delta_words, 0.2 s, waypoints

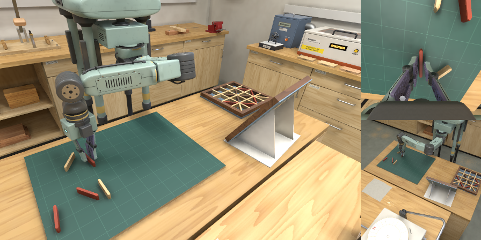R -287 506 543, 1 100 0, -66 1 -75, 15. Base. Camera 548, 2 55 84, 100 -4 0

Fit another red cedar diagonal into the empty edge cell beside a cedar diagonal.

R right 0 tipaway 0 close 15 B500500500
